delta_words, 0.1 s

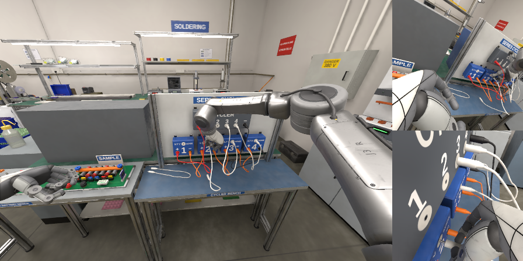R 71 389 603, -33 85 40, 94 34 5, 0, tips 18 40 122, 19 62 124, 7 48 69, -11 46 61. L -367 318 266, 88 47 -4, 0 -9 -100, 11, tips 17 -31 122, 18 -70 123, 7 -47 80, -11 -43 71. Base. Camera 1340, 0 44 90, 100 0 0

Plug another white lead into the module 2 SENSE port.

R left 1 away 4 tipaway 0t500506498i501493497m500501499r500501500 L right 0 close 1t500500500i500500500m500500500r500500500 B500500500
